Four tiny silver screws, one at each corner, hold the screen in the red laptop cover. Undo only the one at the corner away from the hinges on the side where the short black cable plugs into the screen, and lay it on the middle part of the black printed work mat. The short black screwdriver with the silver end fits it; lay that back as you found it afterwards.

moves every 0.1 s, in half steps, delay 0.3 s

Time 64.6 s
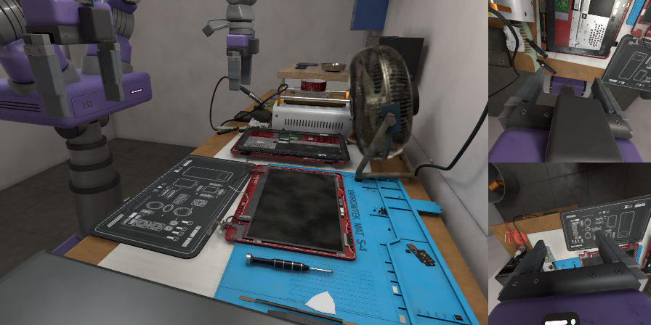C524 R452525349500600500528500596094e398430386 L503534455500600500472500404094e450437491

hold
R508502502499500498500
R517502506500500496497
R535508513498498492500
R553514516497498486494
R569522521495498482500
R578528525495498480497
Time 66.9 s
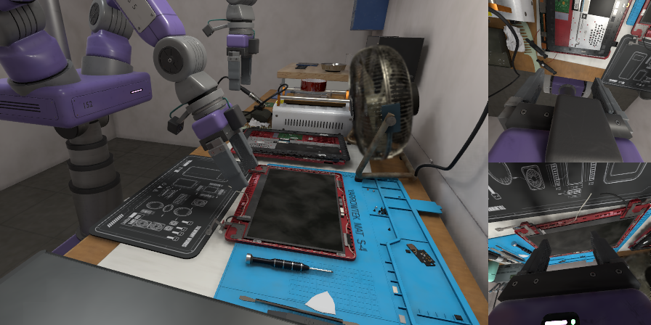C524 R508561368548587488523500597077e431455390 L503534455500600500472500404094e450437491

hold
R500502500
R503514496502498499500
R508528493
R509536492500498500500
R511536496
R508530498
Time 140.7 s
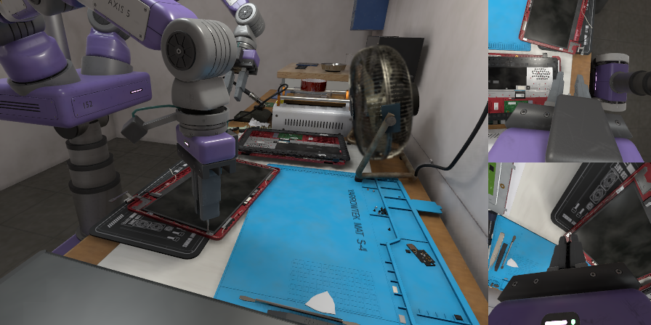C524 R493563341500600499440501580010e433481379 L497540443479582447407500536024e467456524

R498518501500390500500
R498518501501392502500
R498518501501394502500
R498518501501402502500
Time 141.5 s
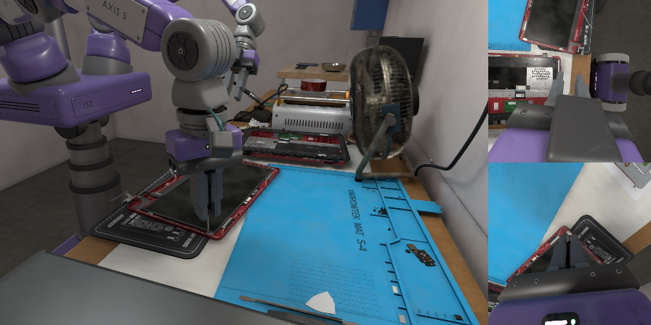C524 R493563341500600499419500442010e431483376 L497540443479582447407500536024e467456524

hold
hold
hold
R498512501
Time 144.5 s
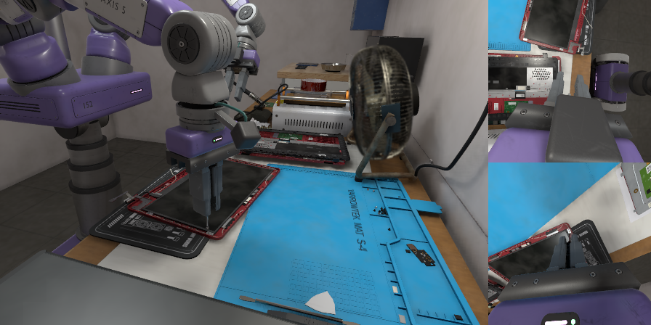C524 R493561341500600500436500423010e430482376 L497540443479582447407500536024e467456524

R501480527511552499500
R501482538516564500500
R501482550519574501500
R500482562521584504500
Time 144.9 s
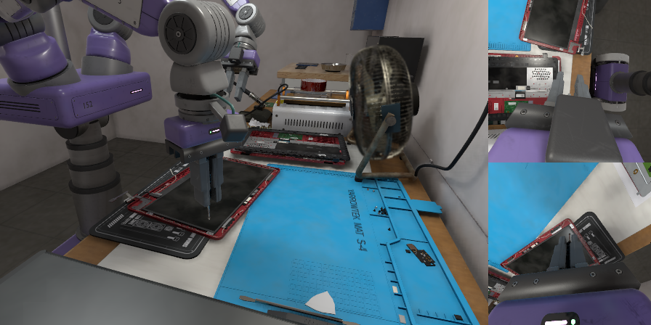C524 R493558344502600504422504438010e429478375 L497540443479582447407500536024e467456524

R500482573526594509500
R502484584530600513500
R502484589533602518500e487464505
R502486589533604523500
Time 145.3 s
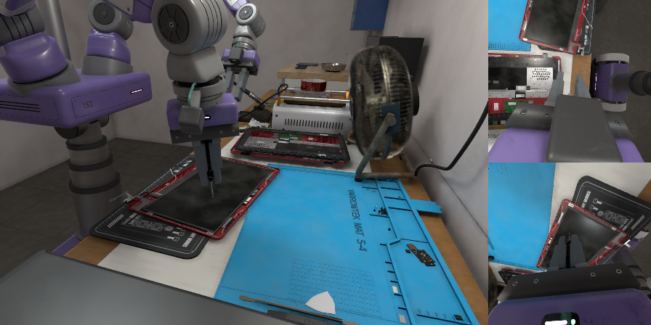C524 R493554354506599515401508489010e426470375 L497540443479582447407500536024e467456524

R501488587535604526500
R500492585537598529500
R500494581537594532500
R501496575538588536500
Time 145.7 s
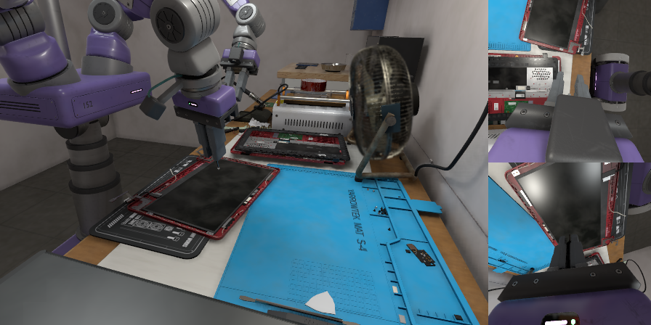C524 R494551373512594531421490561010e424461377 L497540443479582447407500536024e467456524

R501496571538584536500
R501496571539580540500
R500496569538578543500
R502496568539576545500
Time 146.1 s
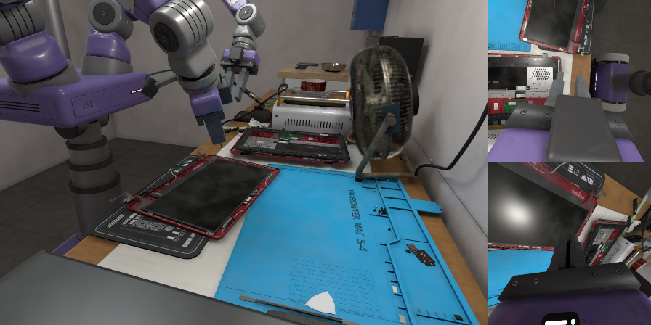C524 R494549391518587546485457589010e423456380 L497540443479582447407500536024e467456524

R502496568541574548500
R501496566542572550500
R499496567543568552500
R501496566544566553500
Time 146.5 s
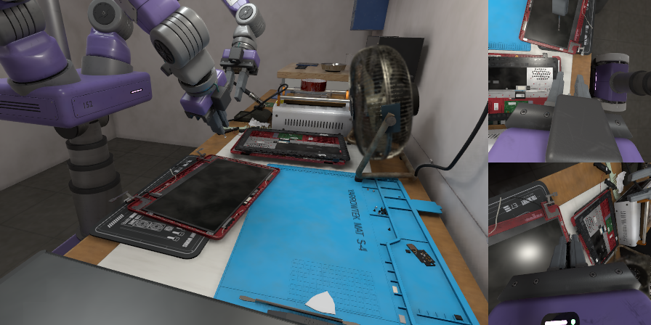C524 R494549406522579558549440563010e424454382 L497540443479582447407500536024e467456524

R501496564543562556500
R500498557541554553500
R499498551535546547500 L499502498
R500496537527534535500 L498510492
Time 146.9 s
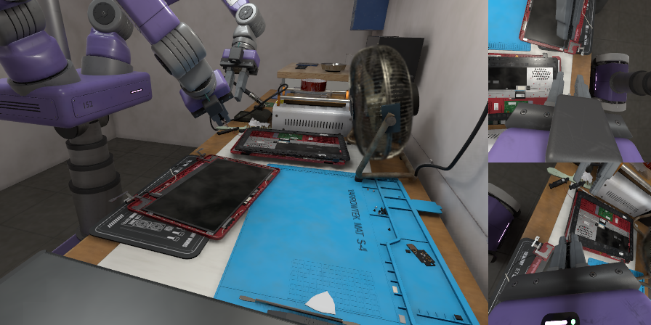C524 R494548421527568568590457507010e427454385 L497540443479582447407500536024e467456524

R499496523517520522500 L494520485
R500500512509510511500 L491536475
L487546468
L488540470
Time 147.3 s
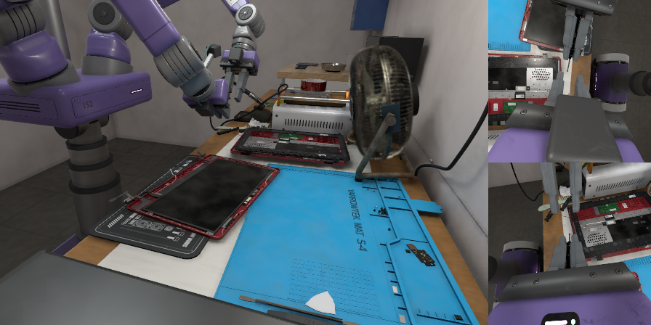C524 R494547431530559575594494468010e429455387 L497541442479582447407500536024e468456523

L491526480
L495514491
hold
hold
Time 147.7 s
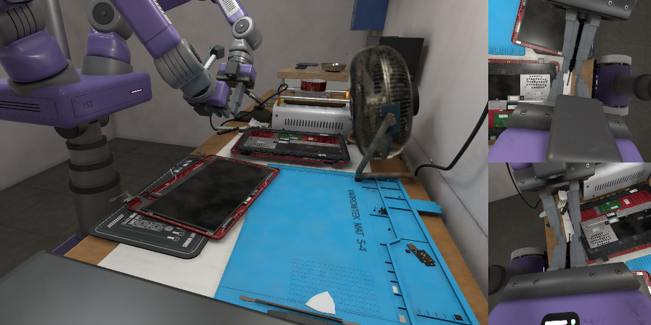C524 R494547433530558576593500463010e429455387 L495550436479582447407500537024e470461518

hold
hold
hold
hold
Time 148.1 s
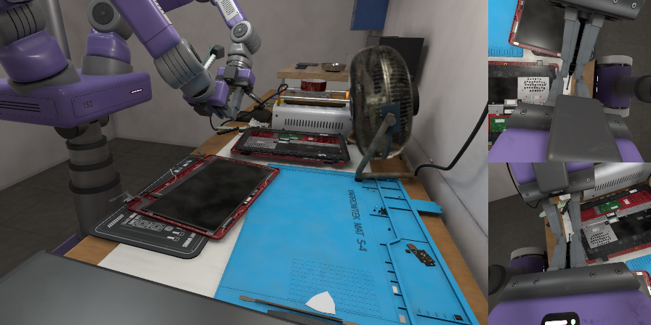C524 R494547433530558576593500464010e429455387 L494551435479582447407500536024e471462517

hold
hold
hold
L500500500500500500476
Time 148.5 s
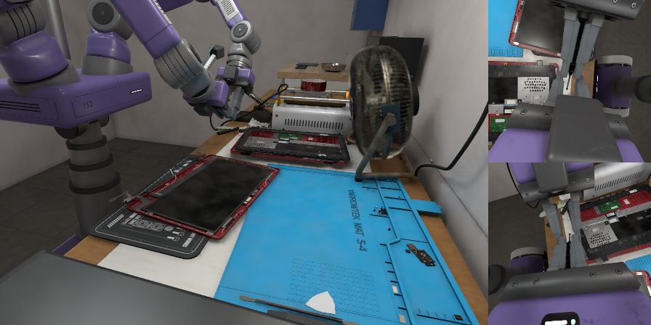C524 R494547433530558576593500464010e429455387 L494551435479582447407500536024e471462518

hold
hold
hold
hold
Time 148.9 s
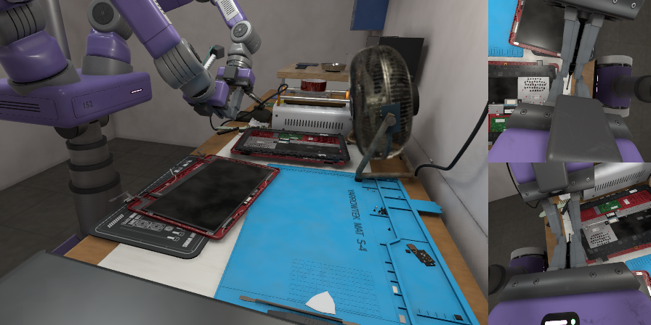C524 R494547433530558576593500464010e429455387 L494551435479582447407500536024e471462518

L500500500
hold
hold
hold
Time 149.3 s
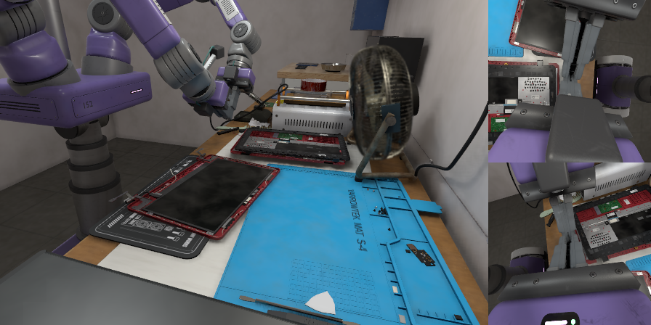C524 R494547433530558576593500464010e429455387 L494551435479582447407500536001e471462518

R500500500500500500512
hold
hold
hold
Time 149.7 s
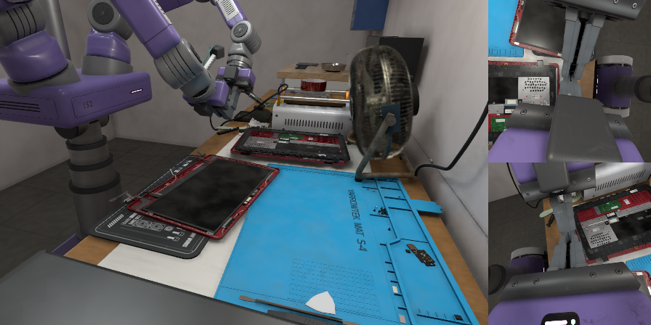C524 R494547433530558576593500464010e429455387 L494551435479582447407500536001e471462518

R500498500
R497494495
R496490489497500502500
R494490485478500510500
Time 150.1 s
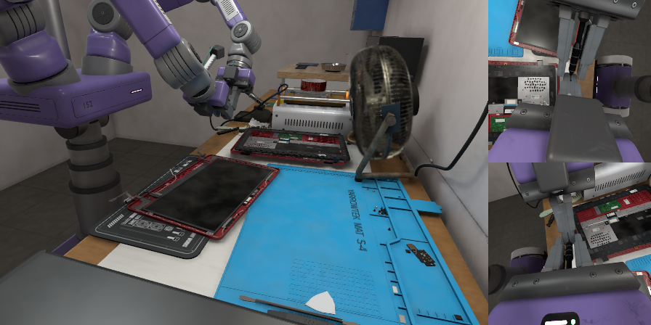C524 R494547433530558576593500464022e429455387 L494551435479582447407500536001e471462518

R494488490457500517500
R496488497444500523500
R499488498440500524500
R503490496453500518500
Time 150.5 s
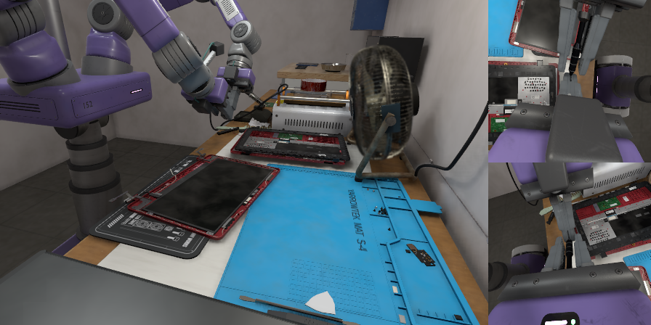C524 R493546431528563572593500464022e428451390 L494551435479582447407500536001e471462518

R503494498469500510500
R499498498
R500500500497500502478
R500500500498500501500
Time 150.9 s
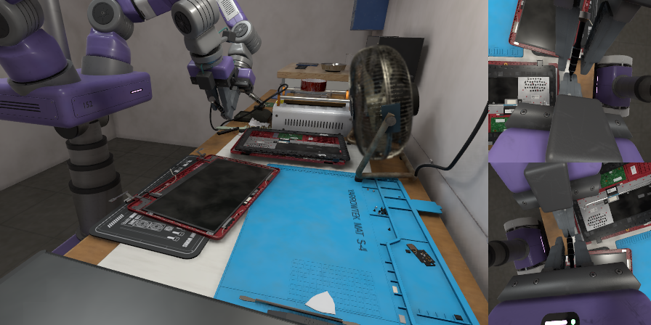C524 R493543430517589542593500464022e429439411 L494551435479582447407500537001e471462517

R500500500
hold
hold
hold
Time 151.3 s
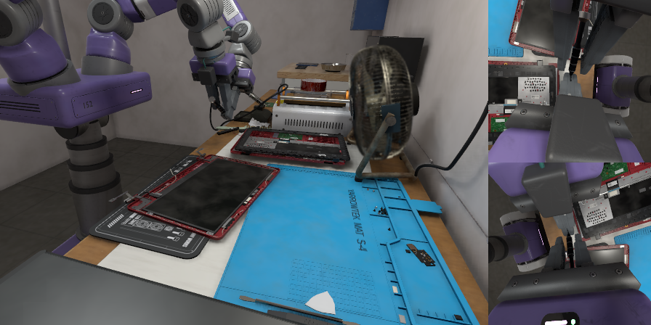C524 R493543430514592536593500463022e430438415 L494551435479582447407500536001e471462518

hold
hold
hold
L500500500498500501513
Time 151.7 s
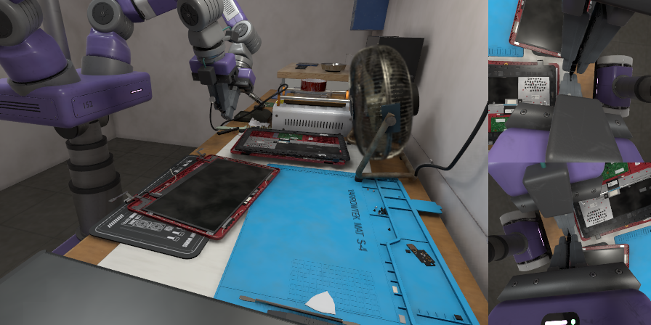C524 R492543430514592536593500464010e430438415 L495551435479582447407500536001e471462517

hold
hold
hold
hold
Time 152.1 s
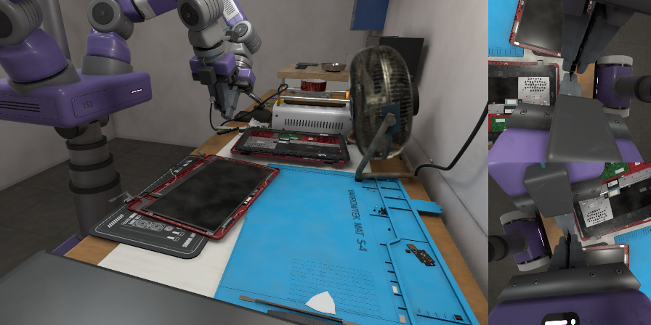C524 R492543430514592536593500464009e430438415 L494551435479582447407500536001e471462518

L500502504
L502502508
L503502510
L505502509
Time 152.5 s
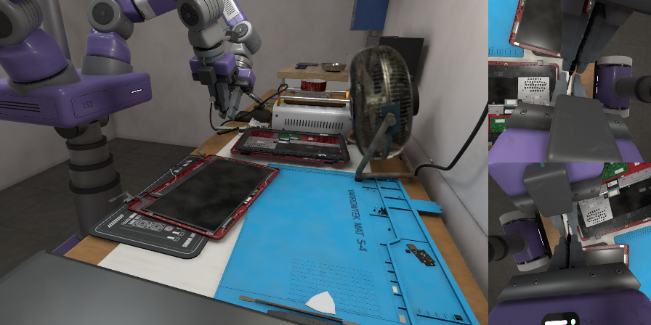C524 R493543430514592536593500463009e430438415 L494551435479582446407500536014e471463518

hold
L501500502
hold
hold
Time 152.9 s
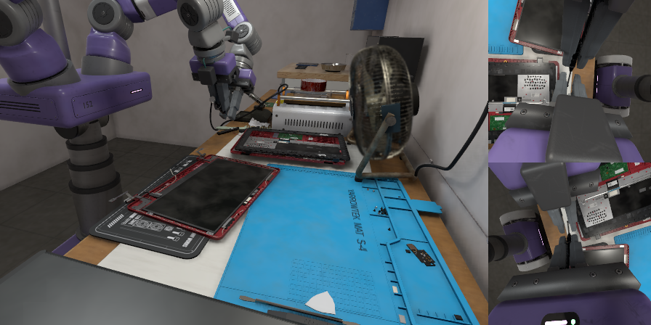C524 R493543430514592536593500463009e430438415 L495552437479582446407500536014e471463519

hold
hold
hold
hold
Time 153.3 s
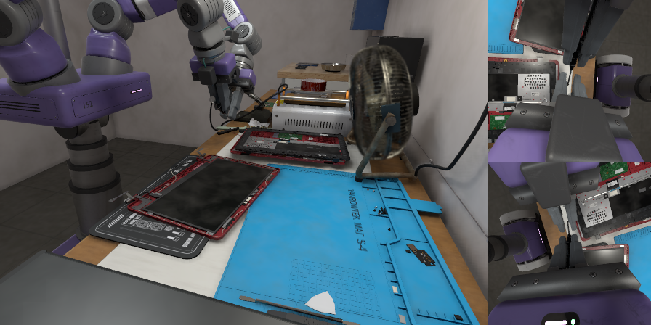C524 R493543430514592536593500464009e430438415 L495552437479582446407500536014e471463519

hold
L500500500500500500497
hold
hold
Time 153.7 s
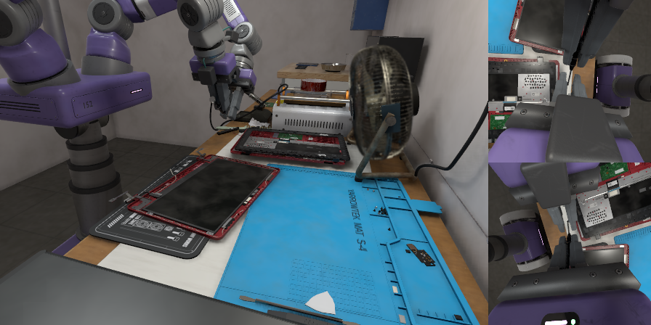C524 R493543430514592536593500464009e430438415 L495552437479582446407500536014e471463519

hold
L500500500500500500497
hold
L500500500500500500497
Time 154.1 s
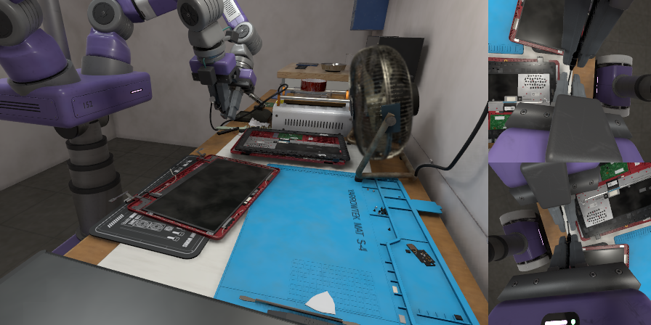C524 R493543430514592536593500464009e430438415 L495552437479582446407500536011e471463519

hold
hold
hold
R500498496
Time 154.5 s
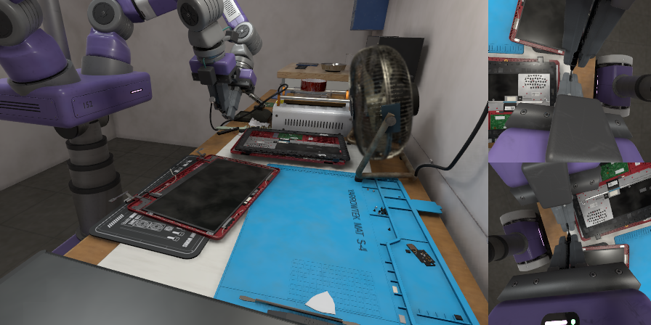C524 R492543430514592536593500464010e430438415 L495552437479582446407500536003e471463519

R496492489 L500500500500500500508
R493484479
R490480474
R492482477
R493488483
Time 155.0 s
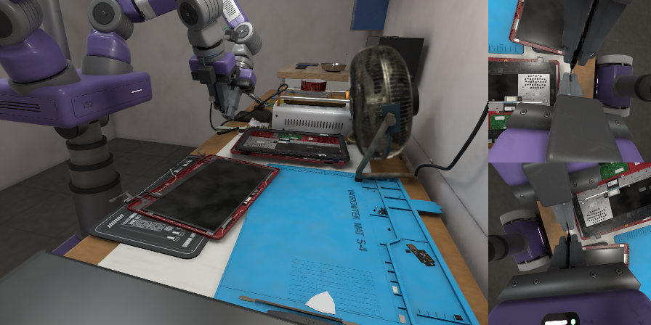C524 R492542429514592536593500464009e429437415 L495552437479582446407500536003e471463519

hold
hold
hold
hold
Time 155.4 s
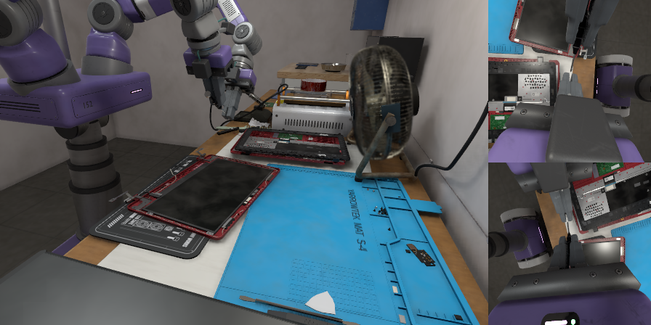C524 R490539424514592536593500463009e426435413 L495552437479582446407500536004e471463519

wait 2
R504500491502506499500
R510500481503514498500
R517500465507522496500
R524500452509530495500
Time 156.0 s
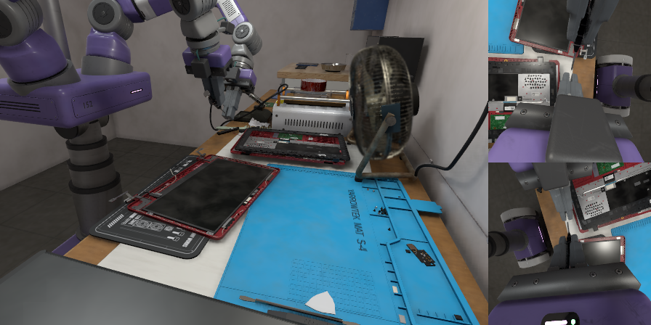C524 R490539424514592536593500464009e426435412 L495552437479582446407500536004e471463519

R527504439510536494500
R532506431511540491500
R532508427510540490500
R531510425510540490500
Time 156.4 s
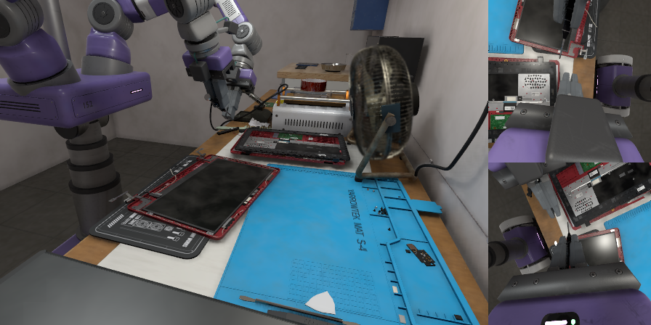C524 R494539417522590538586500449009e426436408 L495552437479582446407500536004e471463519

R529512422510540490500
R530512419509538488500
R529512417507536487500
R529514417507536487500
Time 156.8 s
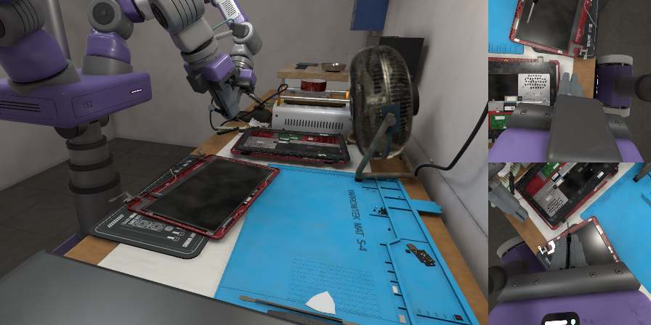C524 R501540401539585536567500426009e425440399 L495552437479582446407500536004e471463519

R529516413506536485500
R528518406506536485500
R528524395505536484500
R526528384504536482500
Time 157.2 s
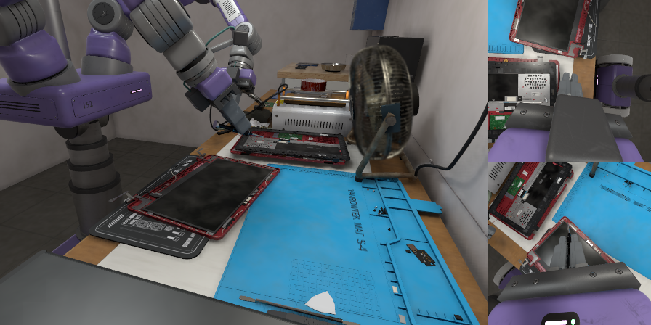C524 R507543384555579528544501410009e425446390 L495552437479582446407500536004e471463519

R526534375501538481500
R525538373501538481500e498576455
R524540379499534482500
R524540388499532482500
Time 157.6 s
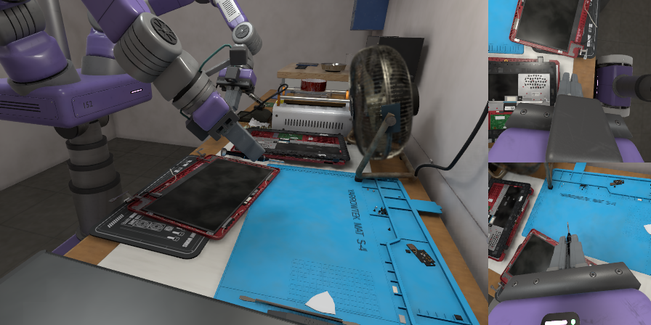C524 R513548361569571514519500402009e424457380 L495552437479582446407500536004e471463519

R519540404498526485500
R518538426498520488500
R518532455498512492500
R516530479499506494500
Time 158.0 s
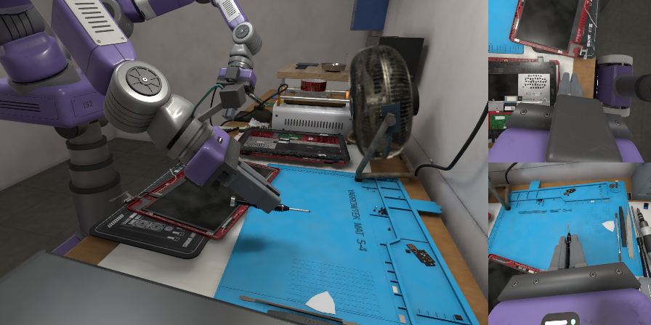C524 R519557335579561494493500400009e424475371 L495552437479582446407500536004e471463519

R515526494
R510526497499500498500
R509522500
R505518502499500498500
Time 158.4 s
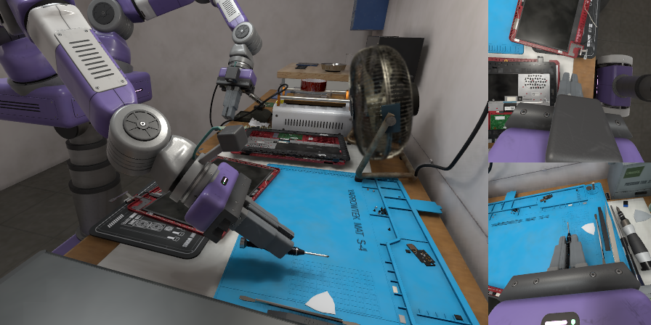C524 R522565324582556486483501402009e425490370 L495552437479582446407500536004e471463519

R504512503
R500508500
R500504500
hold
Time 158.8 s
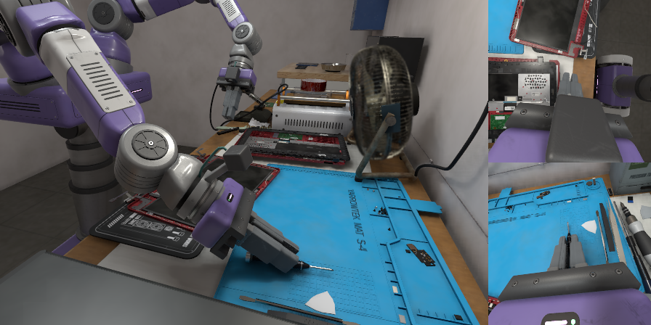C524 R524570324583555486483500402009e427496371 L495552437479582446407500536004e471463519

hold
hold
R499502498500500500512
hold
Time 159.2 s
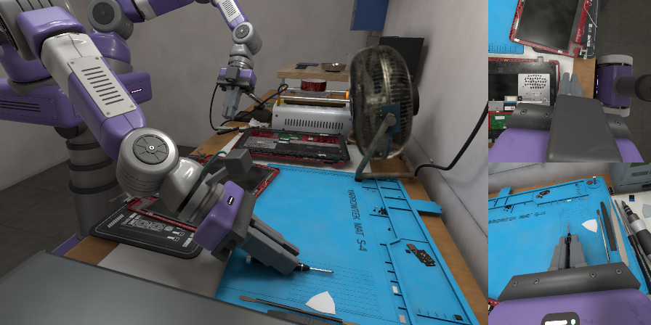C524 R524570324583554485482500402009e427498372 L495552437479582446407500536004e471463519

hold
hold
hold
hold
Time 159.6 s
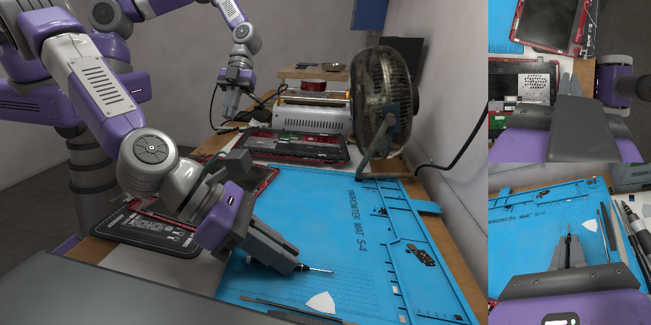C524 R524570324583554485482500402009e427498372 L495552437479582446407500536004e471463519

hold
hold
R500494500
R500486500
R494474501
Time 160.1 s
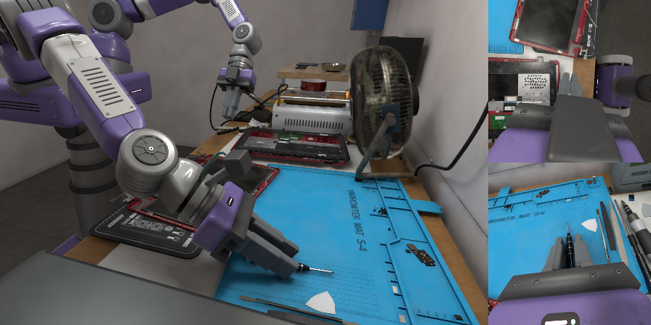C524 R524571324583554485482500402021e427498372 L495552437479582446407500536004e471463519

R486470503499498503503
R477468508498498508500
R469472522494494515509
R453476547482486529500
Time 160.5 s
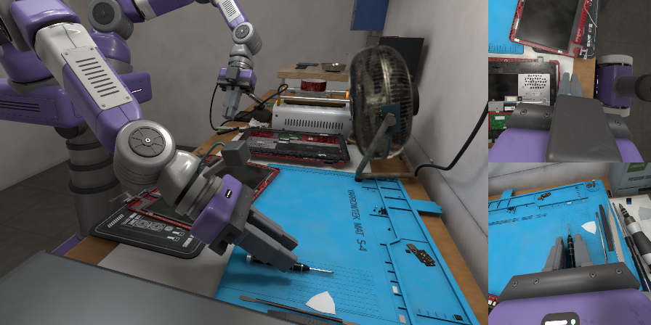C524 R523567324582555485482500402021e426494371 L495552437479582446407500536004e471463519

R436480570469474543517
R426484592461460554500
R417490602458450556509
R418490599457444550500 L500500500
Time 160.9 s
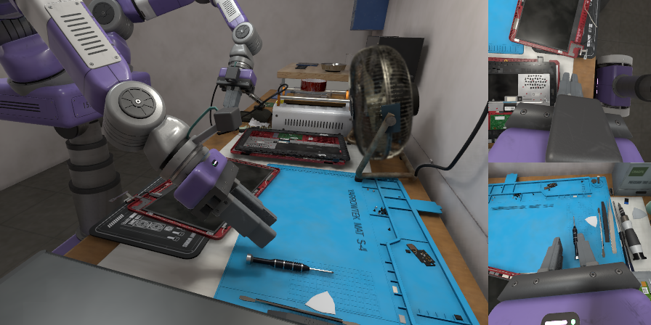C524 R515561331574566485491488401037e423478370 L495552437479582446407500536004e471463519

R421496588456438541506
R430502579458434531500
R439506571457430522506
R445506565455424518500
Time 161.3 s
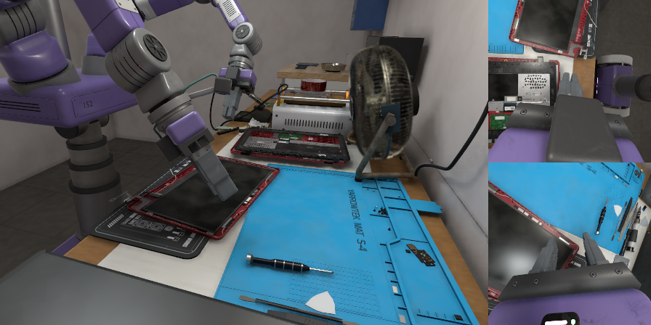C524 R498558351552584484536462415056e425454383 L495552437479582446407500536004e471463519

R449506563454418519506
R450508562450414521500
R453510559450414521505
R461512545458426519500
